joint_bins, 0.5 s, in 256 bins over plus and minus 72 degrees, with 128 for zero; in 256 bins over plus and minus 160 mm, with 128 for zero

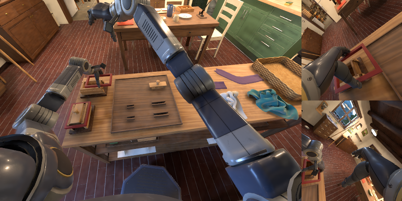R joints -25 91 -36 31 60 -51 -34, 633 282 453, 40 38 -84, 23 84 49, 96, tips 15 -12 123, 21 106 124, 4 106 125, -13 107 122, -28 104 102. L joints 49 66 -68 54 49 -56 16, 659 428 119, -1 0 -100, -97 -24 1, 96, tips 15 16 121, 21 -111 120, 4 -111 124, -12 -111 120, -29 -104 102. Torso joints 579. Base. Camera 108 11 671, 59 6 -80, 11 -99 0

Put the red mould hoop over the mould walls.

128 128 128 128 128 128 128 255 128 128 128 128 128 128 128 128 128 128 128 128 128 128 128 131 129 135 112 138 134 104 255 128 128 128 128 128 128 128 128 128 128 128 128 128 128 128 128 128 128 128
